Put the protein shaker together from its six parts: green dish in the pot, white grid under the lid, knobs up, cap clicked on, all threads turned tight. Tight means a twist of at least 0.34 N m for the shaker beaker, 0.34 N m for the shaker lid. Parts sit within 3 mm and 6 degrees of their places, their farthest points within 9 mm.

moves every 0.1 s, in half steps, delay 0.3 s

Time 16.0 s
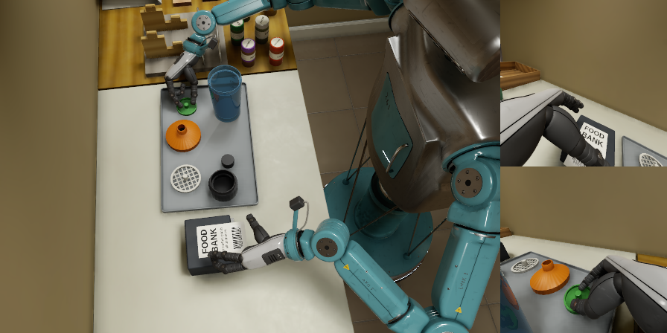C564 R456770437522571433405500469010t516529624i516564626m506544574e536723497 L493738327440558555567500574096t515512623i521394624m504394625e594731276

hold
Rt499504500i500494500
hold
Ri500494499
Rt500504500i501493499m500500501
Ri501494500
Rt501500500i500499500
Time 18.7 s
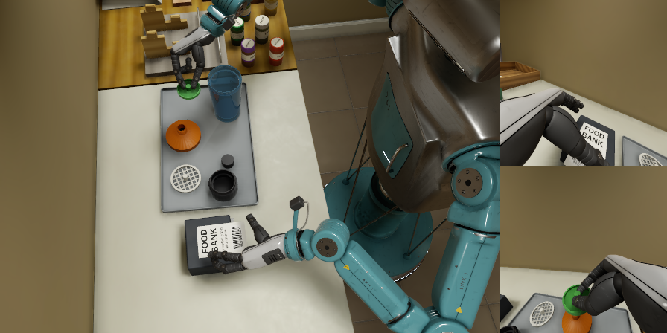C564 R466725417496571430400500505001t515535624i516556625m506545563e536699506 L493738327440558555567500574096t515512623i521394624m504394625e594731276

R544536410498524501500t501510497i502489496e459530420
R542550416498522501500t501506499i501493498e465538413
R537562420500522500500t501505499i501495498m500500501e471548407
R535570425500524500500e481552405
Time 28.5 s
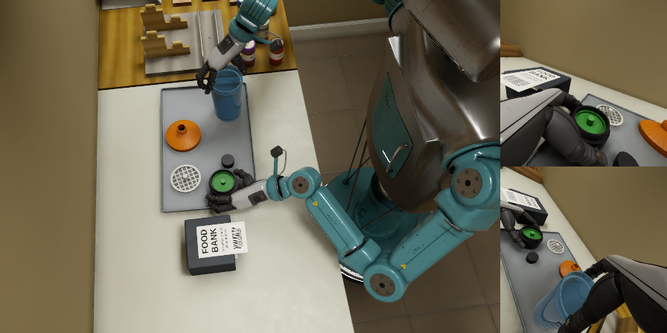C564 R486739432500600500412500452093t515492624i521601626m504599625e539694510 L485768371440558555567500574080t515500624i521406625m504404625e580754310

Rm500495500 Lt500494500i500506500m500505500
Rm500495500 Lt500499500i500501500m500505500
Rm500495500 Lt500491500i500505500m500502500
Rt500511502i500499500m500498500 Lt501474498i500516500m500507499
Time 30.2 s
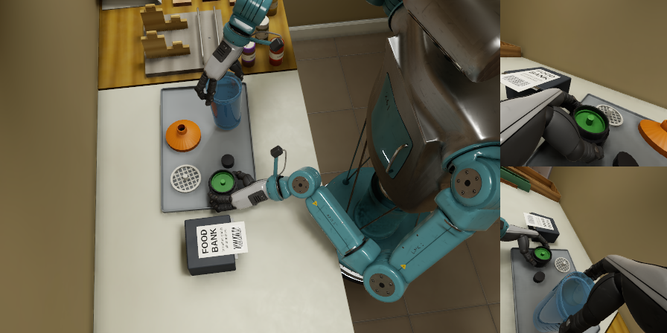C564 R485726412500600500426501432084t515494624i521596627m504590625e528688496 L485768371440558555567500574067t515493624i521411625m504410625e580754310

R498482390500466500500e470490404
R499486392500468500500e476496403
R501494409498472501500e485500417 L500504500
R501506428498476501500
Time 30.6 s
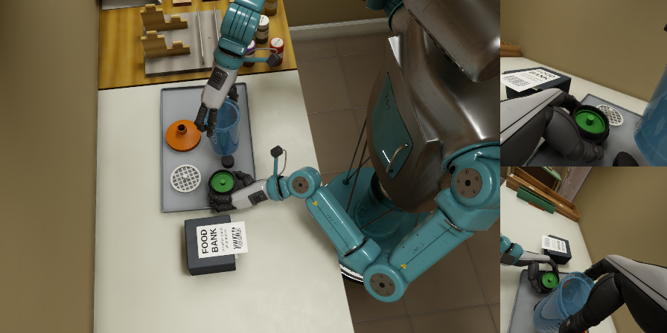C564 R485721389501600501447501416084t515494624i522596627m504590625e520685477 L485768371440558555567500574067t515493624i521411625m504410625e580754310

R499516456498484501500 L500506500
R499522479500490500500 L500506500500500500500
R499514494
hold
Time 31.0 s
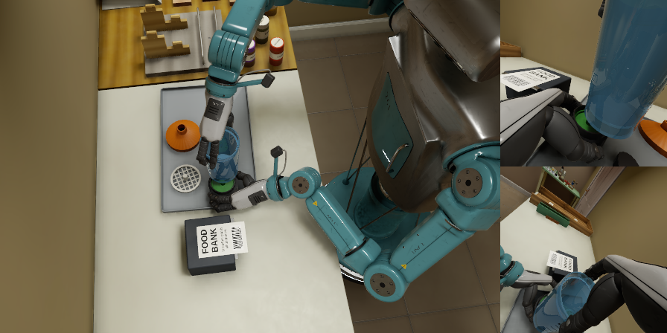C564 R485722373500600500462500407084t515494624i522596627m504590625e517686462 L485768371439557555567500574067t516493624i521411625m504411625e580754310

hold
hold
hold
hold
R496502497493500499500
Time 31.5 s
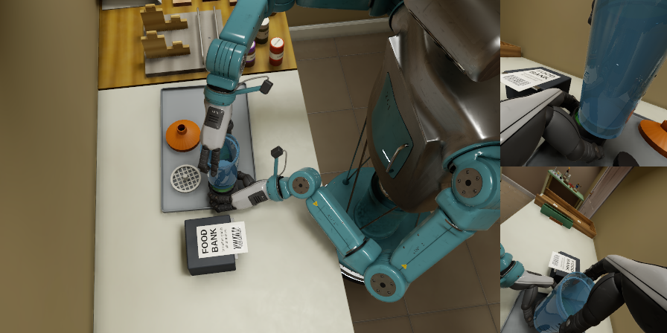C564 R485723372500600500464500407084t515494624i522596627m504590625e517687461 L485768371439557555567500574067t516493624i521411625m504411625e580754310

R496504495488500497500
R496504495491500495500
hold
hold
hold
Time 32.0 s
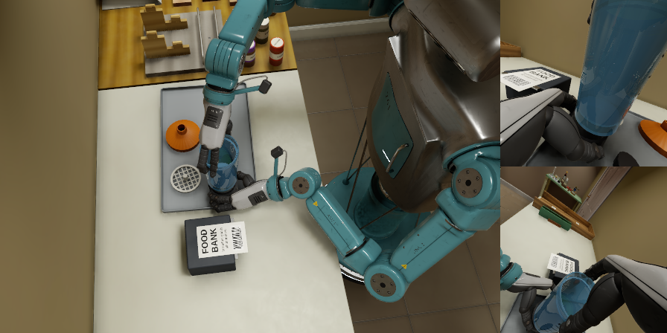C564 R484724371502600495464496407084t514494624i522596627m504590625e517690462 L485768371439557555567500574067t516493624i521411625m504411625e580754310

hold
R499502503
R500504504
R499508503
R500512500
R500514500
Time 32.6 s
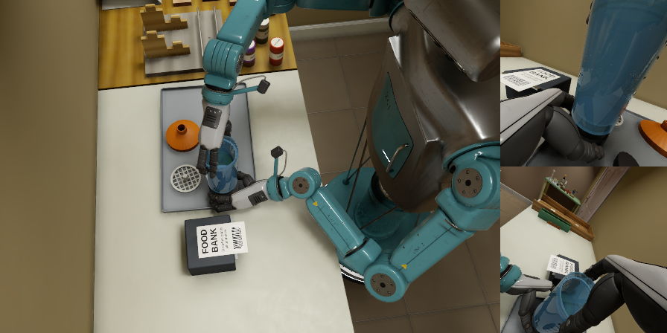C564 R484724371503600495464496407084t514494624i522596627m504590625e517690462 L485768371439557555567500574067t516493624i521411625m504411625e580754310

R500514500t504546499i498478502
hold
hold
R499504503502538499500
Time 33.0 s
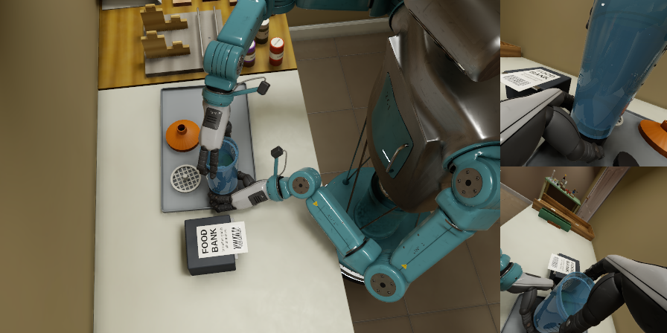C564 R484727371503600494464495407084t514494624i522596627m504590625e517692463 L485768371439557555567500574067t516493624i521412625m504411625e580754310

R499504503502578499500
R499504503500598500500
R497504504500604500500
R497504504500608500500
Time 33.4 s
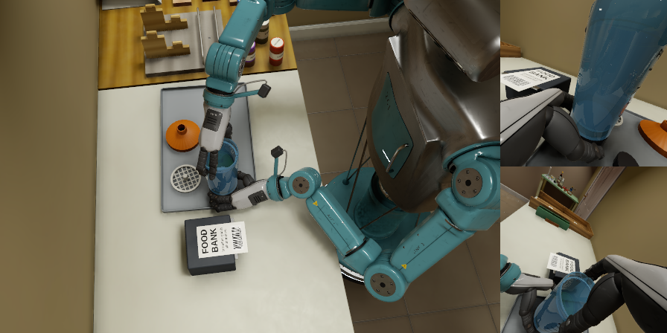C564 R484727371502600494448496415084t515494624i522596627m504590625e517689463 L485768371439557555567500574067t516493624i521412625m504411625e580754311

R499504503500610500500
R499502503501612502500
R499502503503610501500e519488391 L500504500t501456489i499530496
R499502503502610499500e529484389
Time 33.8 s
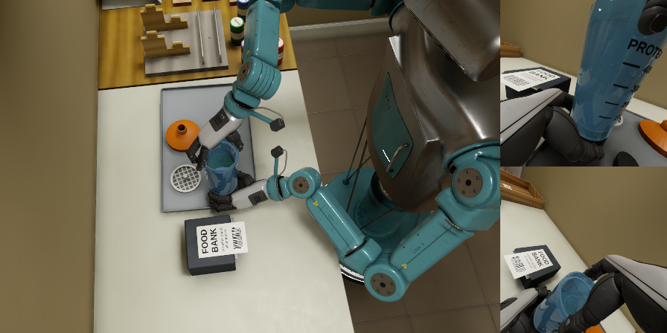C564 R484727372498600494404496474084t516494624i522596627m504590625e518685452 L485768371439557555567500574067t516493624i521412625m504411625e580754311

R501502502501608502500e539482386
R501502502501576502500
R501500502501534502500
hold
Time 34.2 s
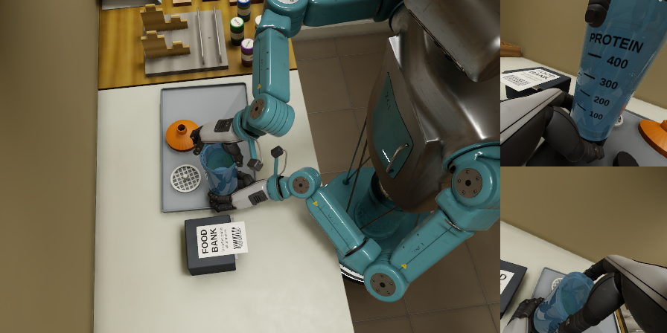C564 R484727372495600498414497552084t516494624i521596627m504590625e523682429 L485768371439557555567500574067t516493624i521411625m504411625e580754311

hold
Rt501542500i498481502m502487499
R498502501t500519503i499492502m501494500
Rt500499500i500501500m500501500
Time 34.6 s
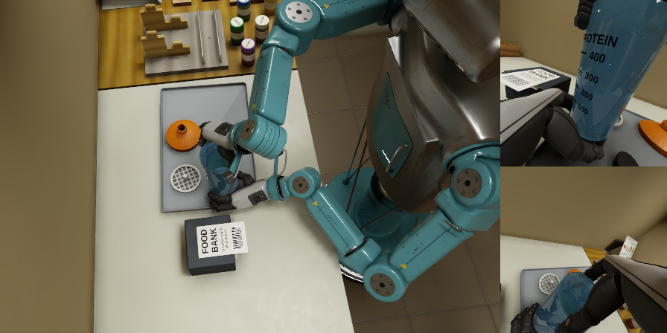C564 R484727372494600499430496571084t516494624i521596627m504590625e525682424 L485768371439557555567500574067t515493624i521411625m504410625e580755311

hold
Rt500500501i500502499m500502499
R499500498502500499500t500500501m500502500
R497500499501500493500t500499500m500504500
R497502499499494489500t500498499i500506498m500512500
R499502498500460491500i500509498m500513500
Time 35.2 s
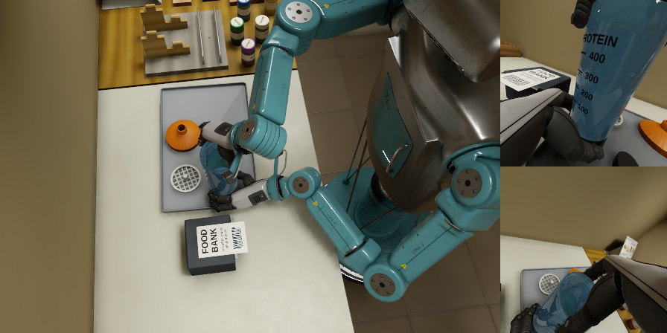C564 R484727372494600500430496571090t516489623i522596627m504592625e525682424 L485768371439557555567500574067t516493624i521411625m504411625e580755311

R502502499500424496500i500512497e471486574
R504500500500404500500
R504500500500400500500t500500501i500503499
R502500499499402498500i500499501
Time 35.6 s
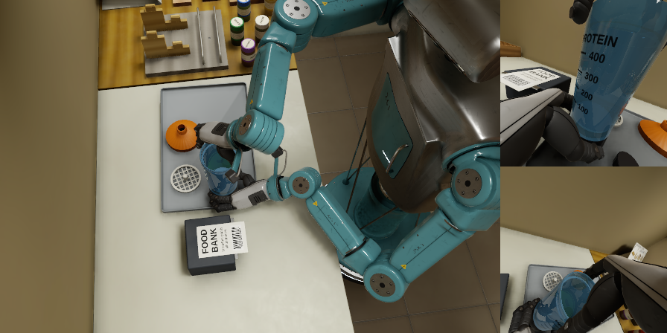C564 R484728372500600500413500549096t516488622i521604625m504605626e522681431 L485768371439557555567500574067t516493624i521411625m504411625e580754311

R499500498499402498500e487506584
R500500500500400500500
R500500500500400500500i500501500
R498500501499402498500
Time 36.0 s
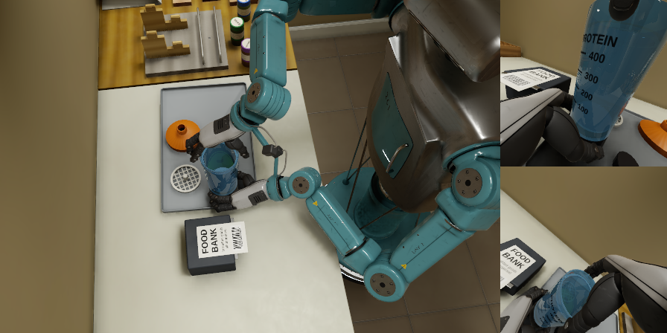C564 R485728372500600500403500477096t516487623i521605624m504606626e518681451 L485768371439557555567500574067t516493624i521411625m504411625e580754311

R496500502499402498500
R498502501500404500500
R497502499500404500500
R499500498500402500500
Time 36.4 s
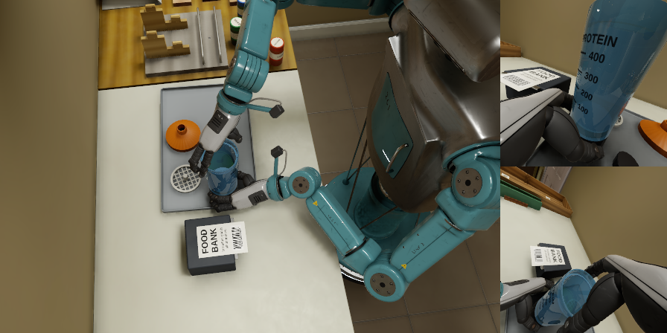C564 R485727372500600500443500418096t516488623i521606624m504606626e517687462 L486768371439557555567500574067t516493624i521411625m504411625e580754311

R499500498500402500500t499507502i500497501m500498500
R500502500500410500500t499510502i500495502m500495500
R500502500501420502500i500499500
R500500500501434502500t500505500i500501500m500496500
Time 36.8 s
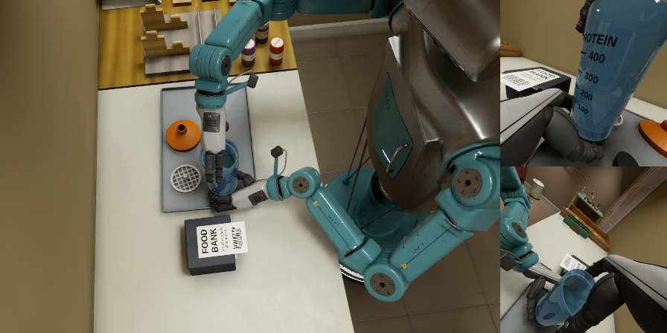C564 R484727372500600500510500400096t516489623i521606624m504606626e517692454 L485768371439557555567500574067t516493624i521411625m504411625e580754311

R500500500500462500500t500499500m500496500
Rt500498500m500496500
Rm500495500
Rm500495500
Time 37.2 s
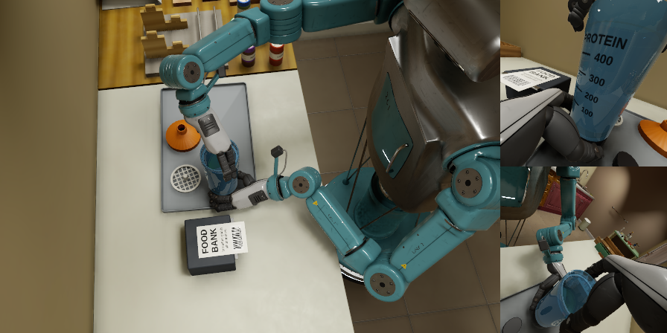C564 R485727372501600500553499415091t515497625i521605625m504600625e520690437 L486768371439557555567500574067t516493624i521411625m504411625e580754311

Rt500502501i500495502m500499500
Rt501520502i499484504m500495500
Rt501537500i499474504m500489500
Rt502544497i499470503m501485499
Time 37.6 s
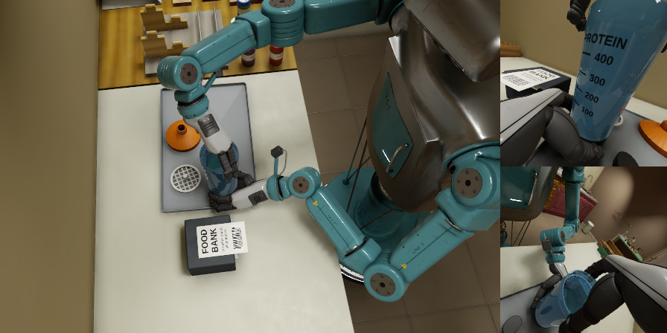C564 R485727372500600500553500416091t515495625i521604625m504597625e520690437 L485768371439557555567500574067t515493624i521411625m504411625e580754311

R498502501m501484499
Rm501483499
hold
hold
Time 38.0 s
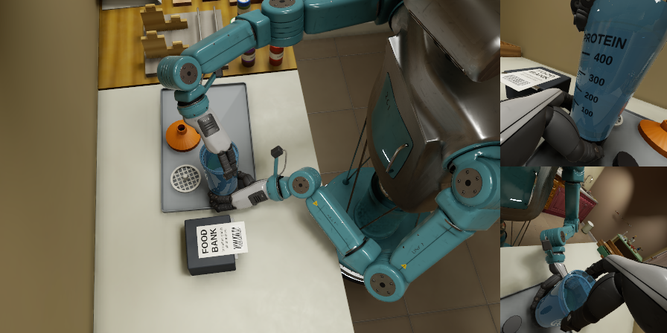C564 R485727372501600499553499415082t515501626i522599626m504596625e520690437 L485768371439557555567500574067t515493624i521411625m504410625e580754311

R498502501501522502500
R498502501501552502500e482512582
R499502503501570502500
R498504501502584499500
R498504501502594499500
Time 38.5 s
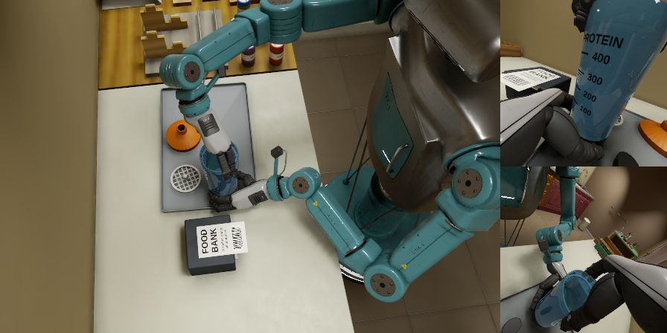C564 R484727372500600499538500407082t516501626i522599626m504596625e518692445 L485768371439557555567500574067t516493624i521411625m504410625e580754311

R499504503500598500500e500468555
R501504502500596500500
R500504500502598499500
R500504500502600499500
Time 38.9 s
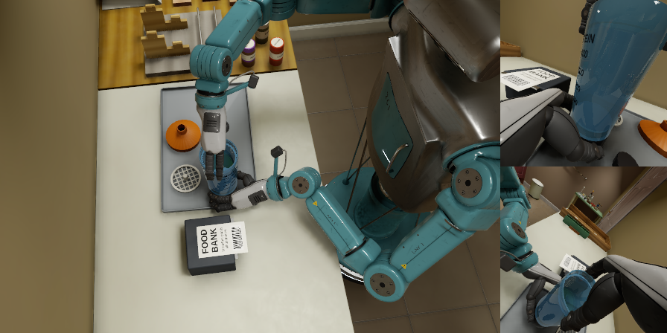C564 R484727372500600500474500403082t516501626i522599626m504596625e517689461 L485768371439557555567500574067t516493624i521411625m504410625e580754311

R498504501502600499500
R498504501502600499500
R498504501502600499500e507476426
R498504501503600501500
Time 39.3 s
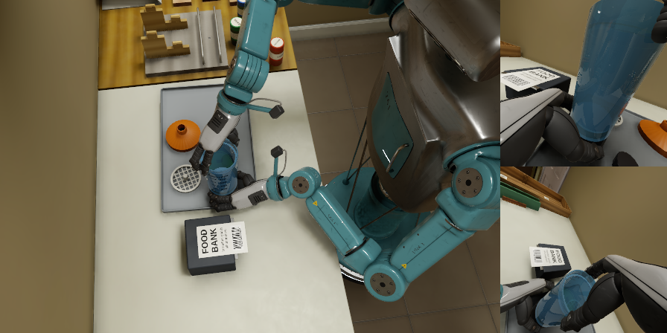C564 R485728372500600499417500445082t516501626i522598626m504596625e518682458 L485768371439557555567500574067t516493624i521411625m504410625e580754311

R498504501502600499500
R500504500502602499500
R500504500502602499500t501542496i498475502m501485499e530506397
R500504500502596499500
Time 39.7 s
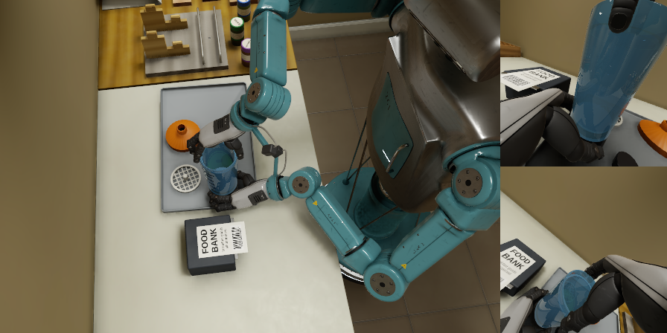C564 R484728372500600499401500514082t516500626i522598626m504595626e520679442 L485768371439557555567500574067t516493624i521411625m504410625e580754311

R501504502502562499500
R503504501502524499500
hold
hold
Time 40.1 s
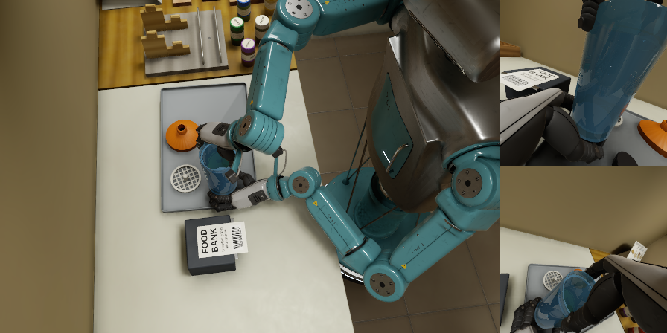C564 R484728372500600500429500570082t515500625i522597627m504595626e526681424 L485768371439557555567500574067t515493624i521412625m504410625e580755311

R500504500500500500500t501534499i499481502m500488500
R500504500500502500500t500513501i499493501m500495500
Rt500499500i500501500m500501500
Ri500501500
Rt500500501i500502500m500502500
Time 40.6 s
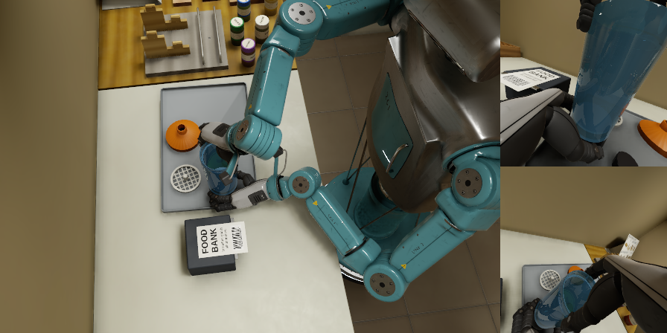C564 R484728372499600500430500572082t515499625i522597627m504595626e526681423 L485768371439557555567500574067t515493624i521411625m504410625e580754311

Rt500500501i500501500m500503500
Rt500498500i500502500m500507500
R500502500500492500500t500496499i499503499m500509500
R498504501500458500500t500496499i499504499
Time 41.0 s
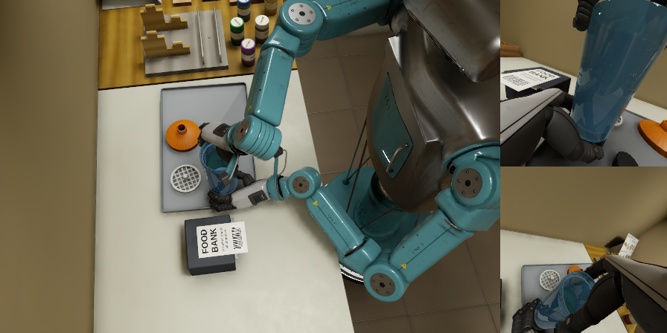C564 R484728372499600500431500572090t515494625i522601626m504597626e526681423 L485768371439557555567500574067t515493624i521411625m504410625e580754311

R498502501502422499500t500496498i498505498e470486576
R498500501501404497500t500496499i499503499
R500500500499400498500t500498500i500501500
R502500499499402498500e480496594
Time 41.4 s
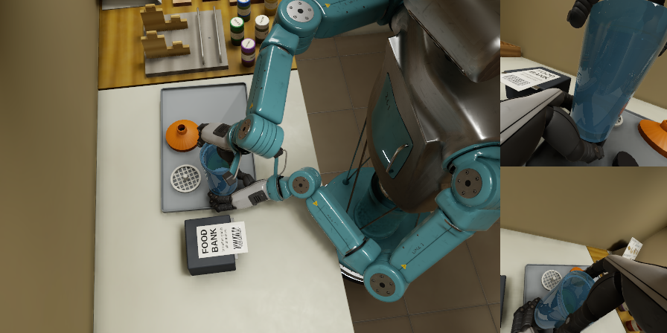C564 R484728372499600500418500557096t515489623i521604625m504606626e523680431 L485768371439557555567500574067t515493624i521411625m504411625e580754311

R500500500500402500500t500502500
R500500500500402500500t500502501
R500500500499400498500
R500500500499400498500
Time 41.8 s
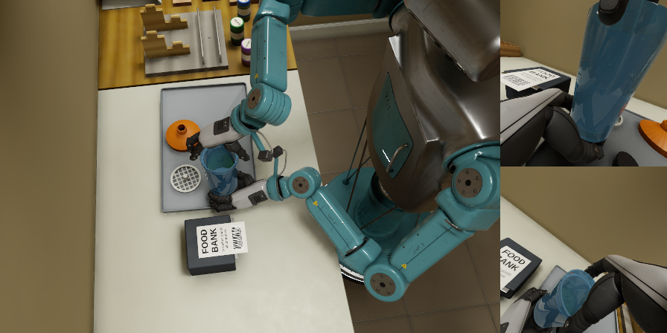C564 R485728372500600501401500487096t515486622i521606624m504606626e518679450 L486768371439557555567500574067t515493624i521411625m504410625e580755311

R497498499497402499500e498526534
R497500499499404498500
R498500501500404500500
R500502500500402500500
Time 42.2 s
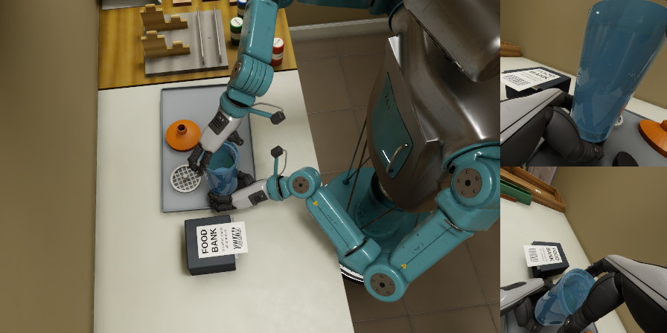C564 R485728372500600501435501424096t515488623i521606624m504606626e517685462 L485768371439557555567500574067t515493624i521411625m504410625e580754311

R497502499500402500500t500503501i500495501m500498499
R499502498500408500500t500506501i500496501m500495499
R500500500500416500500m500496500
R500500500501434502500t500505500m500494500
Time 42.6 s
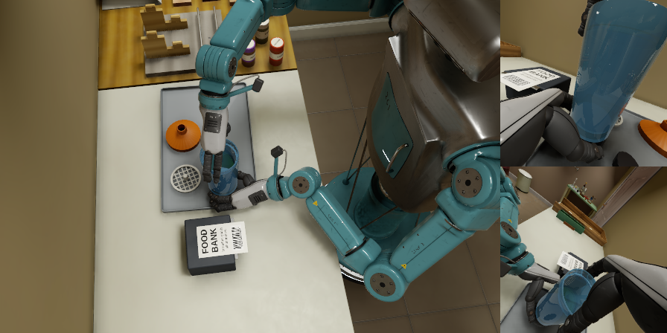C564 R484728372500600500500500400096t515488623i521606624m504606626e517692454 L485768371439557555567500574067t515493624i521411625m504411625e580754311

R500500500499466503500t500505500m500494500
Rt500506500m500495500
Rt500506500m500495500
Rt500503500m500499500
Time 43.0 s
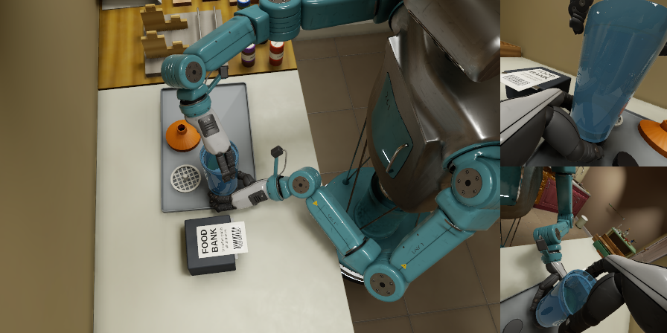C564 R485728372500600500551500414091t515495624i521602625m504600625e519690438 L486768371439557555567500574067t515493624i521411625m504411625e580754311

R498500501502500499500t500513501i500490502m500495500
R498500501t501529500i499479503m500489500
R500500500500500500500t502544495i499469502m500482499
Rt502544494
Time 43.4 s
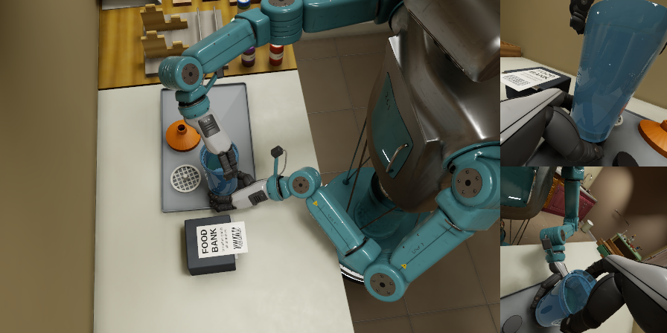C564 R485728372500600500552500415086t516499624i521602625m504598625e520690438 L485768371439557555567500574067t515493624i521411625m504411625e580754311

R498502501t502545493i499473501m501482499
R497502499500512500500m501483499
R497502499500542500500t502545493e486508564
R498504501500568500500
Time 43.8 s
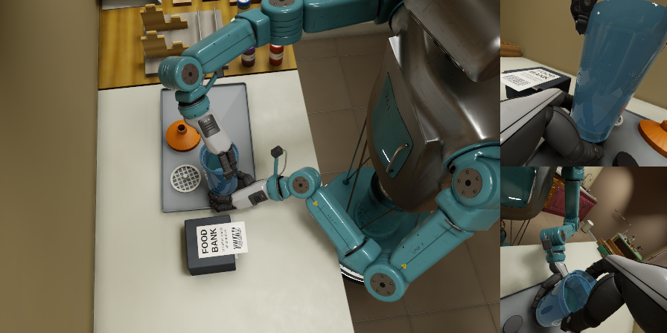C564 R485728372500600500552500415081t516501625i521597626m503596625e520690438 L485768371439557555567500574067t515493624i521411625m504410625e580754311

R499504503500584500500
R498504501498588501500
R500504500497560499500
hold
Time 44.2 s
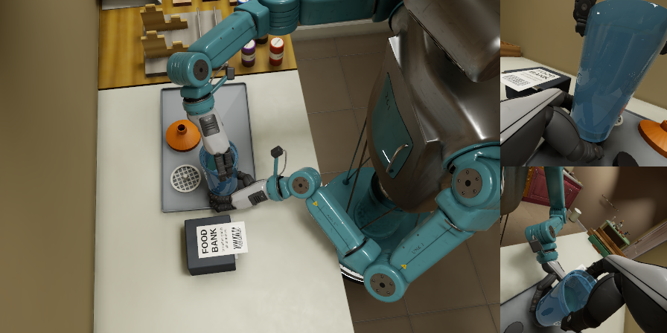C564 R485728372500600501520501402080t516501625i522597626m504596625e517691453 L485768371439557555567500574067t515493624i521411625m504410625e580754310

hold
hold
R496504502500540500500e501478517
R496504502500578500500
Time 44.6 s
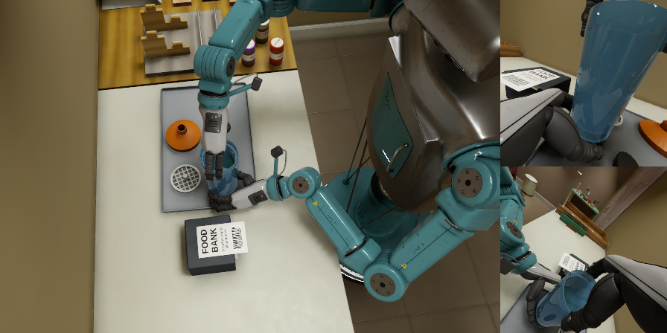C564 R485728372500600500486500401080t516501625i522597626m504596625e517690459 L485768371439557555567500574067t515493624i521411625m504410625e580754310

R498504501500594500500
R498504501500590500500
R497504499499558503500
hold
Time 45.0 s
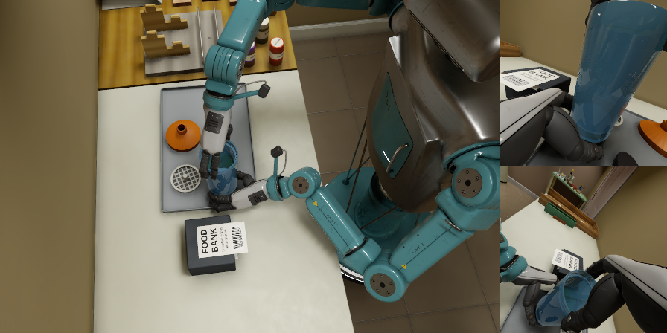C564 R485728372500600500452500412080t515501625i522597626m504596625e518684462 L485768371439557555567500574067t515493624i521411625m504410625e580754311

R496504502500506500500t508545494
hold
R496504502500506500500t510546494m499482499
R496504502502526499500
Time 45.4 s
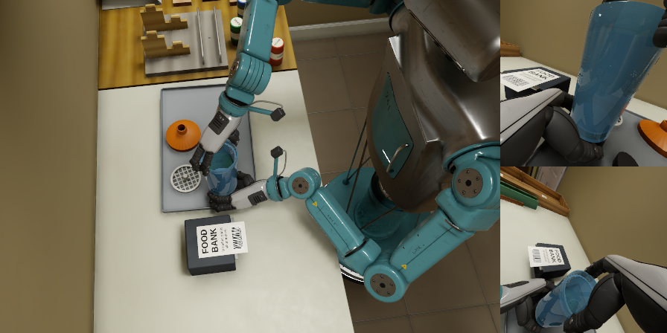C564 R485728372499600499426499432080t511501624i523596626m505597625e518682460 L485768371440557556568500574067t515493624i522411625m505410625e580754310

R496504502502548499500
R498504501500558500500e502480463
R497504504500558500500t514546494i495475501
R495504504502542499500t520546494m499481499 Lt505458490i498532495m500519497
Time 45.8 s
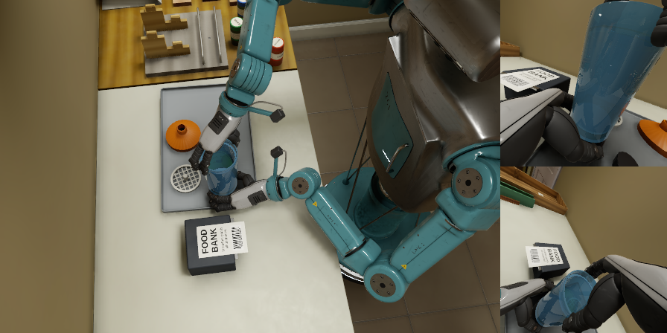C564 R485728372500600500419500441080t511501624i523596626m505597625e518680458 L485768371440557556568500573067t514492624i522411625m505410626e580754310

R495504503502522499500t524546493i493475500
Rt526546493 Lt510458491
Rt527546493i492475500m498480499
R495504504t517536498i495481501m498485499
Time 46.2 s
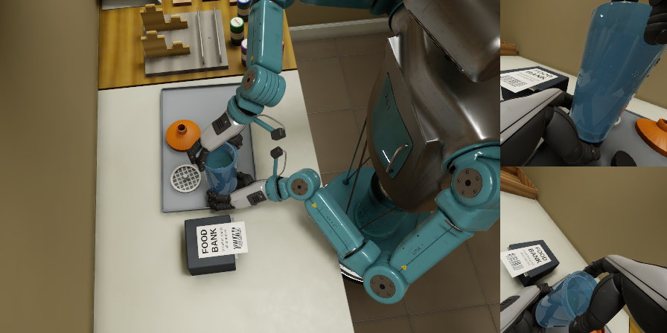C564 R485728372499600499406499465079t503502623i526595626m506597625e518678454 L485768372442557558570499572067t510492624i523411626m506408626e579754309

Rt506512501i498494501m499495500 Lt511458490m499519497
Rt492501499i502500500m501502500
Rt494500499i501501500m501502500 Lt511457490
Rt497499500i500502501m501502500
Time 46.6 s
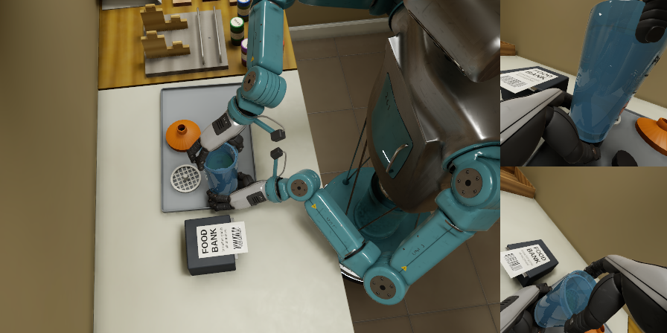C564 R485728372499600500406499466081t511500624i524595626m504596626e518678454 L485768372442557558570499572066t511492624i523412625m506409626e579754309

Rt500499501i499502501m500502500
Rt502493500i498504499m500506500
Rt506490499i496504499m499507500 Lm499516499
Rt508491499i495505498
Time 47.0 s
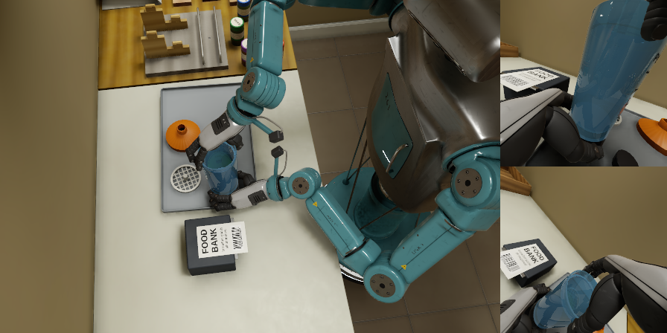C564 R484729372499600500405499469086t504498623i527600626m506599625e518678453 L486768372440557556568501573066t516493624i523412625m505411625e580754310

Rt508495500i495505498
Ri494504498
Rt503500501i494503499
Ri495503499
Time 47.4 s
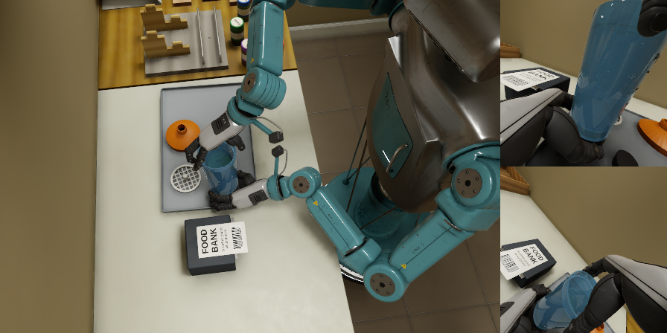C564 R484728372499600499405499469096t510489623i524605625m505606625e518678453 L486768372439557555568501574066t516493624i523413625m505411625e580755311

Rt501500500
R502498499t501500500
R502480499
R500462500i500499500
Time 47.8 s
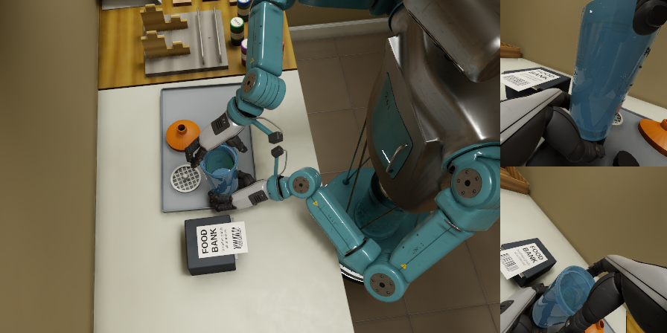C564 R484729372500600500405500470096t514488623i518608623m505606625e518678453 L485768371439557555567501574066t518493624i522412625m504411626e580755311

R499454498i502499500
R500458500i503500500 Lt502456490i498530496m501514498
R500474500
hold
